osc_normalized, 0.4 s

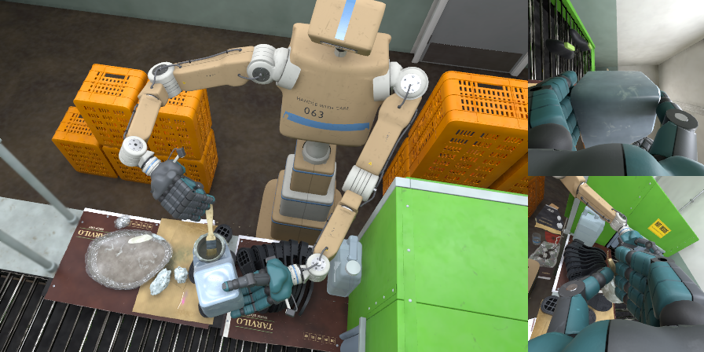R 505 -360 420, 36 86 -37, 81 -9 58, 1, tips 0 -18 180, 43 9 183, 14 9 183, -14 9 183, -43 9 183. L 733 -217 341, 44 -90 -1, -2 -2 100, 136, tips 0 82 181, 43 -80 184, 14 -80 184, -14 -80 184, -43 -80 184. Camera 980 -105 1480, -50 -7 -86, -16 99 2

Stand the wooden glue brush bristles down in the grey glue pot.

[-0.002, -0.003, -0.003, 0.000, 0.000, 0.000, 0.95, 0.000, -0.026, 0.006, 0.000, 0.015, 0.004, 0.000, 0.017, 0.002, 0.000, 0.015, 0.004, 0.000, 0.015, 0.004, 0.000, 0.000, 0.000, 0.000, 0.000, 0.000, -0.55, 0.000, 0.000, 0.000, 0.000, 0.000, 0.000, 0.000, 0.000, 0.000, 0.000, 0.000, 0.000, 0.000, 0.000, 0.000]
